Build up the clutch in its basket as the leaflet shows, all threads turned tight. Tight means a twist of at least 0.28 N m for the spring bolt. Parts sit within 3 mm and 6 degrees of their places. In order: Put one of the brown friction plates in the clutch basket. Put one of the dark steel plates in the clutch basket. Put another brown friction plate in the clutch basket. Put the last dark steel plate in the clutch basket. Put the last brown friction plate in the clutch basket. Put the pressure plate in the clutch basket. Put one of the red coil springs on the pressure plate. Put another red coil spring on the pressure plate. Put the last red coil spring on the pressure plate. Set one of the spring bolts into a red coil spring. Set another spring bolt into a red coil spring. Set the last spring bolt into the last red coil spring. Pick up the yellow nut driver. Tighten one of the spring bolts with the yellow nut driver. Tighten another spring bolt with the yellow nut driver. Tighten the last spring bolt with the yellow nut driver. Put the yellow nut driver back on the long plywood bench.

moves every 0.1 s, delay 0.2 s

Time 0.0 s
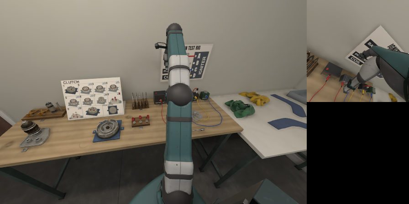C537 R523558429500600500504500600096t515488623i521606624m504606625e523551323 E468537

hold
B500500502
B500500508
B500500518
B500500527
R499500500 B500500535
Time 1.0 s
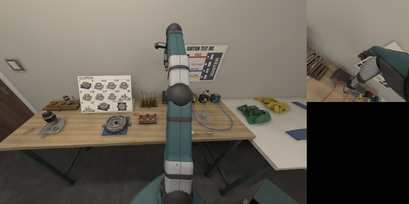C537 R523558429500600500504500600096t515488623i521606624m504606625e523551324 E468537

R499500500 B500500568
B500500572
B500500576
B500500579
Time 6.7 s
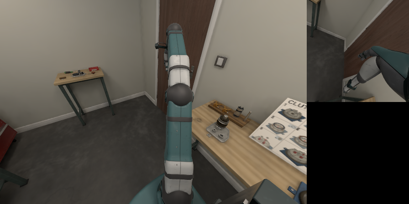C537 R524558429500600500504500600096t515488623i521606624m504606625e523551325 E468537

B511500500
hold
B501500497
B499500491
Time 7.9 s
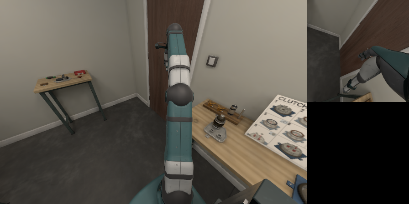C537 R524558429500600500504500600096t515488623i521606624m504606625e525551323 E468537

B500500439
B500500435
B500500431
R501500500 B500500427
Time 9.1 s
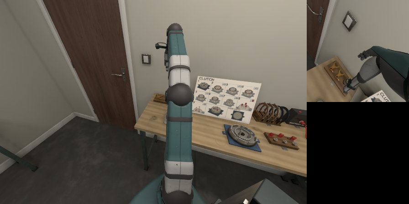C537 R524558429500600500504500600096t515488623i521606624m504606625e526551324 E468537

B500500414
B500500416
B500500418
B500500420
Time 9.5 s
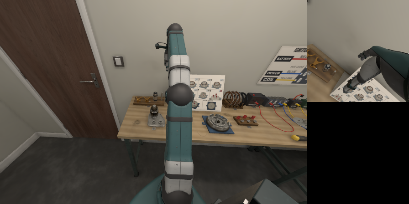C537 R524558429500600500504500600096t515488623i521606624m504606625e526551324 E468537

B500500421
B500500424
B500500428
B500500432
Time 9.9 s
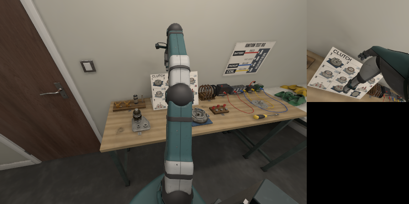C537 R524558429500600500504500600096t515488623i521606624m504606625e525551324 E468537

B500500436
B500500441
R500500500 B500500446
B500500451
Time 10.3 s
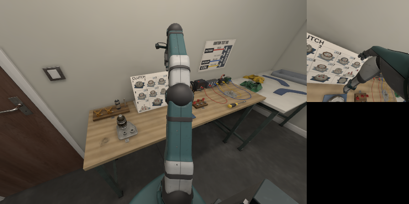C537 R524558429500600500504500600096t515488623i521606624m504606625e525551324 E468537

B500500456
R500500500 B500500462
B500500468
B500500474
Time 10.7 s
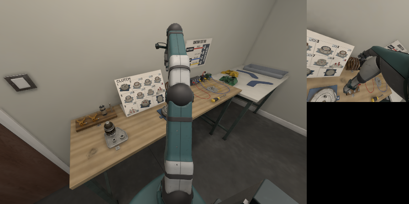C537 R524558429500600500504500600096t515488623i521606624m504606625e524551324 E468537

R499500500 B500500480
B500500486
B500500493
hold
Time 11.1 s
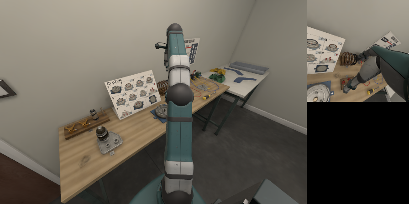C537 R524559429500600500504500600096t515488623i521606624m504606625e524551324 E468537

hold
R500500500
hold
Ri501500500m501500500
Ri502500500m502500500
Ri502500500
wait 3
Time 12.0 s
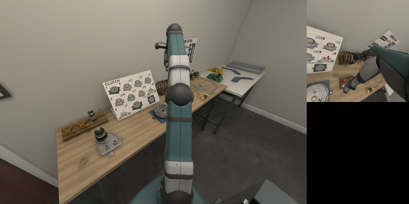C537 R524559429500600500504500600096t515488623i523605624m506606625e524551324 E468537

R501500500
R501501501500501501500t500505501i500493501m500494500
R503507504502505503500t500511501i500485501m500488500
R505514508504510506500t500514501i501486501m500488500
R509522513506516511500t500513500i501489500m500488500
R512530518508521515500t500512500i500489500m500488500
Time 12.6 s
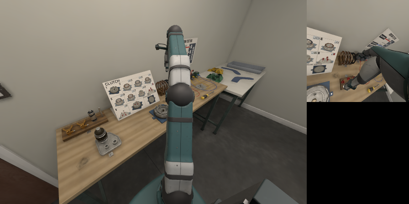C537 R525562431495600503512498599080t515499624i524592626m506596625e524549321 E468537

R514535521509523517500t500512500i500490500m501488500
R515536520510523518500t500512500i500489500m501488500
R514538521511523519500t500511500i500488500m500488500
R514538521511522520500t500510500i500487500m500488500
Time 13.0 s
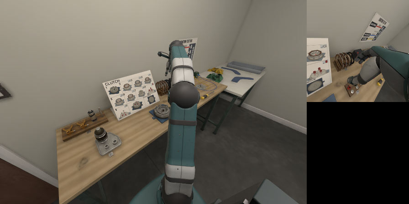C537 R529576440475595520544493590051t515514625i524579626m507581625e525546316 E468537

R514539521511521520500t500509500i500487500m500488500
R513540522511519520500t500510500i500493500m500488500
R507542525510516519500t500510500i500494500m500494500
R501544527508513516500t500504500m500495500
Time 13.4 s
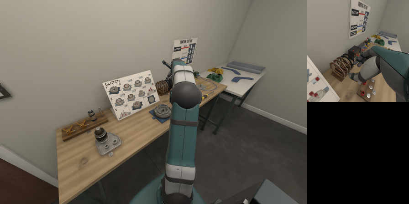C537 R534592451458579545571498571024t515526625i524564626m507565626e527547317 E468537

R492540527505506511500t500504500
R485533525503501505500t500503499i499497499m500497499
R486522518t500508497i499495498m500495498
R491514510501498500500t500502500i500500499m499500500
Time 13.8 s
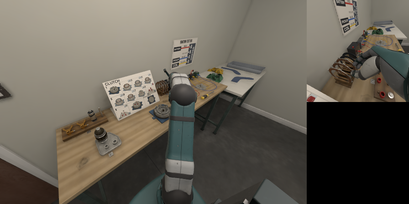C537 R530608463451567556578505562013t515532624i524560626m507560625e527555328 E468537

R495506505i501502501m500501501
Rm500502501
hold
hold
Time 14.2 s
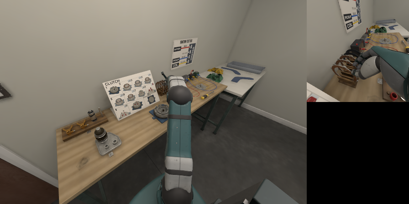C537 R528612466450567555577505564011t515534624i524560626m506559625e526557331 E468537

R500500500
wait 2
R496503504499499500500
R492507507499498500500
R490509510499498499500
R490509509500498499500
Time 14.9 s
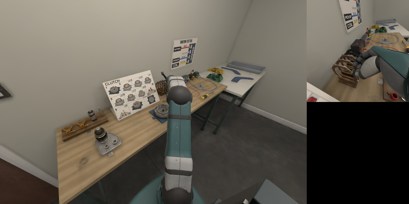C537 R526613467450567554576505564011t515534624i524560626m506560625e526559333 E468537

R492508508500499500500
R494507506
hold
R499502501500500500500
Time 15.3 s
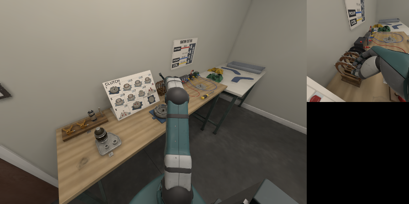C537 R523617470449568553575505566011t515534624i524560626m506559625e525562336 E468537

R499501501m500503501
Rm500504501
Rt500506500i500493500m500497501
hold
Rt500505500i499492499m500496500
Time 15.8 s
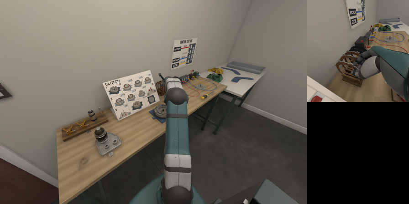C537 R522617471449568553575505566008t515535625i524559626m506557625e525562336 E468537

Rt500505500i499495499m500495500
Rt501512495i498493497m500495497
Rt503525488i497487494m499489493
Rt504534481i495483491m498485490
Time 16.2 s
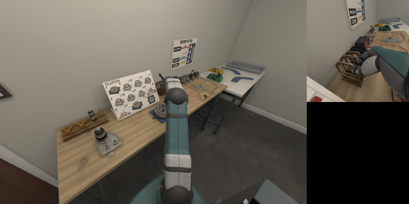C537 R522617471449568553575505566000t515539625i524553626m506554626e525563336 E468537

Rt504532483i495483492
R500498500t504532483m498486492
R500491500
R499484499
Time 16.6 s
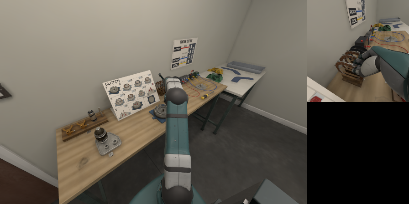C537 R522617471449568553575505566000t515541624i524552625m507553624e525563336 E468537

R499476499
R501471497500501501500
R509474487499505505500
R518480476499509509500
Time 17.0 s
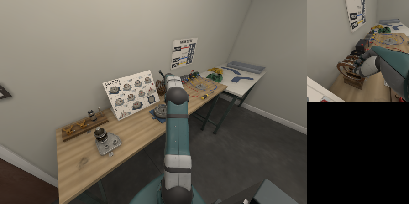C537 R523608470449567553575505566000t513541624i523552625m502553624e525561334 E468537

R525488466498513513500
R527495461498516516500
R524500460498516516500
R518502461497515516500
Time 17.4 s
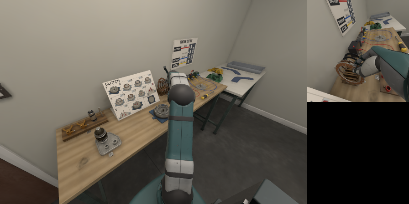C537 R532602457448559562584521551000t514541624i523553626m502552624e527550322 E468537

R511504463497515517500
R505506463496516518500i496481491
R500507463496515518500
R496508464496515518500
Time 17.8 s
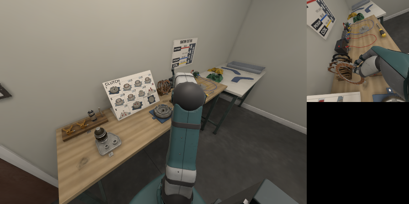C537 R537603441450548572585544530000t514541624i523553626m502552624e527543309 E468537

R493509465495515518500
R490509465495515517500
R488509465495515517500
R487509465495515517500t504532483m503486492
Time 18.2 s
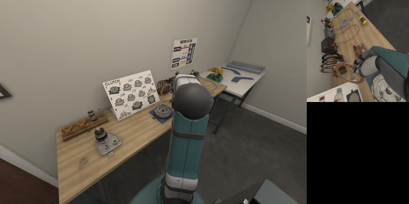C537 R535606426455540580574567508000t515541624i525552626m502552624e525538297 E468537

R486510465494515517500
R484510464494515516500
R484510464494516516500
R484510464493516516500
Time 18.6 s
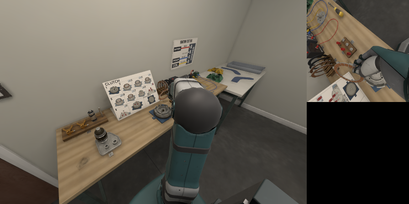C537 R530610411465536587555583488000t515541624i525552625m506553625e523536286 E468537

R484509465493516515500
R485508467493515513500m499486492
R488506475494511510500
R491504484496507506500
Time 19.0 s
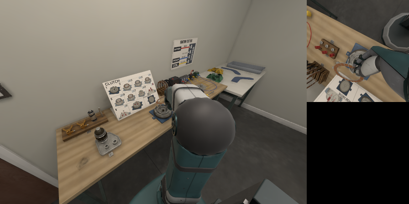C537 R524614396479538590530590469000t515541624i525552625m507553625e522535275 E468537

R494502493498504503500m496487493
R497501497
hold
R499500500500500500500m500484491
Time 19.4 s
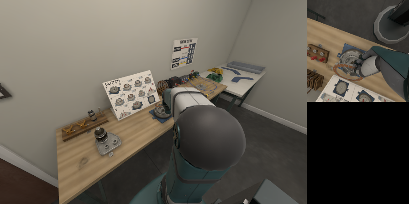C537 R522616391483540590522591464000t514541624i525551625m504554625e522535272 E468537

hold
hold
Rt505532483m496486492
hold
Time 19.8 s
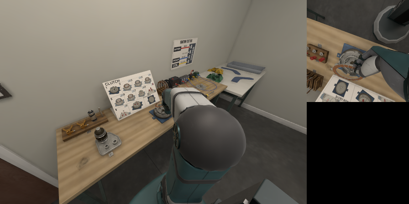C537 R522616391483540590522591464000t514541624i525550625m509554625e522535272 E468537

hold
R501508499503499499500
R502515498506498499500
R502518498506499499500t506532483i494484492m496485492
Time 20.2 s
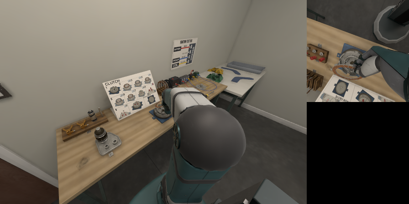C537 R522617391483539591522591465000t514541624i525550625m509554625e522535272 E468537

R502518499505499499500
R502516499t507532483m498484491
R501513499t509532483m503483490
R500511500
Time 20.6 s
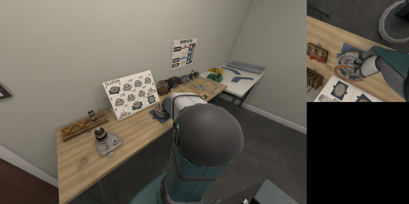C537 R523624390482532593524593472000t513541624i526550625m503554625e522535273 E468537

R500510500
R500506500
hold
hold
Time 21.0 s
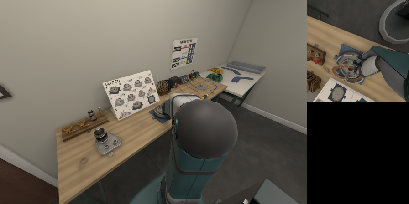C537 R523628390482532593524593472000t512541624i526550625m505554625e522535276 E468537

Rt510532483i493484492
Rt505517493i495492496m500491495
Rt500499500i501500500m500499500
R500500500501500500500t500498500i503501500m500502500
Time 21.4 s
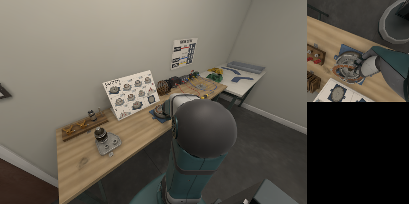C537 R523628390482533593524593472000t512541624i523551625m506554625e522535276 E468537

Rt500497500i502504500m499504500
Rt501496500i503511501m500506500
R499501500t502495500i500508500m500507500
Rt502497500i498504500m501508501
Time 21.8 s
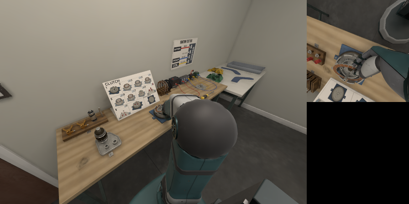C537 R523628390482532593524593473004t512536624i527556625m505555624e522535276 E468537

Rt502499500m501509502
R500503498i498500500m501510503
R502504495m501511503
R502505492
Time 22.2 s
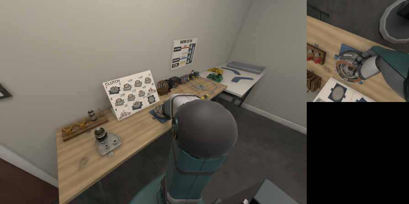C537 R523628390482532593524593473010t515533624i525560625m506556623e522535276 E468537

R502505490m501513504
R502504490500501500500m501513504
R503500489
R502493489
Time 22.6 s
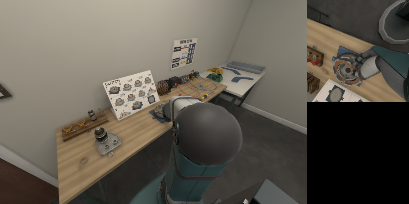C537 R523629386482532593524593473013t515534624i524560625m507563625e522535273 E468537

R502481491m500498500
R502469497500500499500m499492499
R503458507501498498500m499492498
R507460521502494494500m500495499
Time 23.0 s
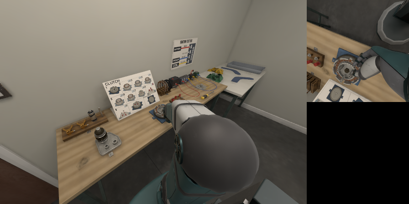C537 R524622383483532593524593473014t515534624i524560625m507565626e521535264 E468537

R514472537504489488500
R519485548506485484500m500499500
R521492551506484482500
R522495551506484480500
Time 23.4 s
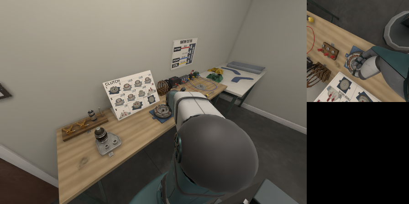C537 R529609396474531592542589482012t515533624i524560625m507560625e521535271 E468537

R523497551506483479500
R523497552506483479500
R523496552505484478500
R522496552505484478500
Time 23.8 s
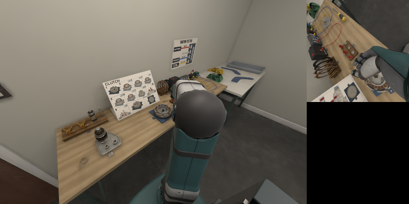C537 R537607419461534586569573503012t515534624i524560625m506560625e524537290 E468537

R522496552505484477500
R522496552504484476500
R522496551504485476500
R521496552504485476500
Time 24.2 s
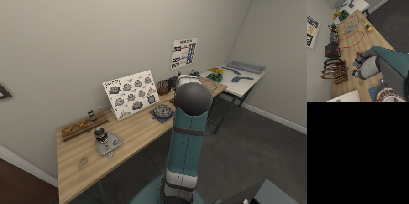C537 R546605441454544577586545525012t515534624i524560625m506560625e529543309 E468537

R520496552503485475500
R517499553503486476500
R511505553503487479500
R502514549502490484500
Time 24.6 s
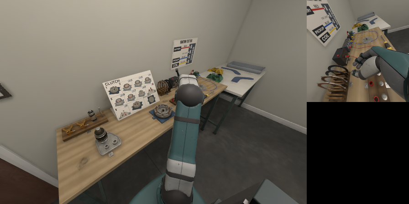C537 R554604463456558569588512546012t515534624i524560625m506560625e533555327 E468537

R492522541502493491500
R487523530502496496500
R488518520502498499500
R493510510501499500500
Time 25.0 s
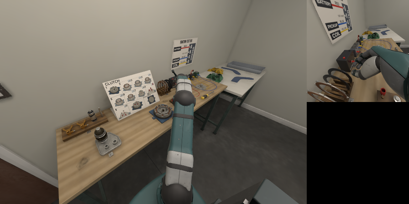C537 R552612480458564564583498556012t515534624i524560625m506560625e535571342 E468537

R497504504
R499502502
hold
R500500500
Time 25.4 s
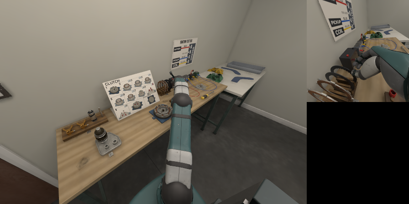C537 R550615483457564564582497557012t515534624i524560625m506560625e534575345 E468537

hold
hold
hold
R497503503
R494507507500499500500
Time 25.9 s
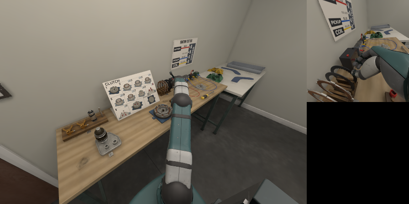C537 R550615483457563564582497557012t515534624i524560625m506560625e534575345 E468537

R492509509
R493509509500499500500
R494507507
R496506506
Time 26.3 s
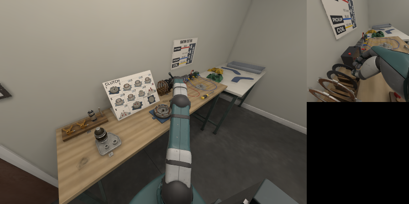C537 R547618487456563564581497558012t515534624i524560625m506560625e534580348 E468537

R498503503500500500500
R499501501
hold
hold
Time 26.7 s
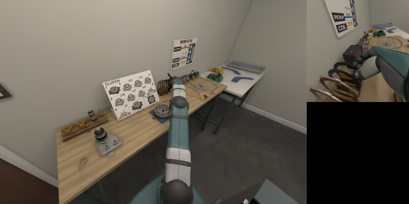C537 R546620488456563563581497559012t515534624i524560625m506560625e533583349 E468537

Rt500504500i500495500m500495500
hold
Ri500495500m500495500
Rt500503500i500495500m500495500
Rt500503500i500495500m500495500
Rt500503501
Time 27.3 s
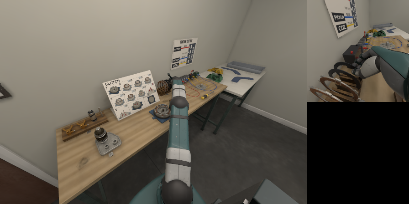C537 R546620488456563563581497559003t515537624i524555626m506555625e533583349 E468537

Rt501505498i499497498m500497498
Rt502518492i497492496m499492495
Rt504530484i496486493m498486491
Rt504531484i496485493m498485491
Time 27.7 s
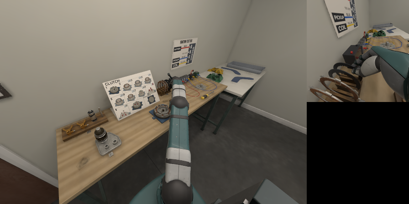C537 R546620488456563563581497559000t515539624i524551625m507552625e533583349 E468537

Ri494485493m498485491
Rt504531484
R500498500
R500491500
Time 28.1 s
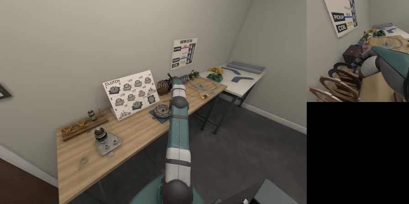C537 R546620488456563563581498559000t516540624i527549625m506551625e533583349 E468537

R499482500
R499473499
R502469497500501501500
R512474485500505506500
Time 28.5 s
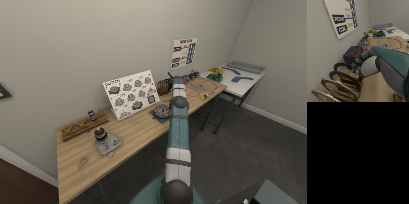C537 R546615488456563563581498559000t516540624i527549625m505551624e533582349 E468537

R521482471500510512500
R527489461501514516500
R528496458500515518500
R521501456499515519500
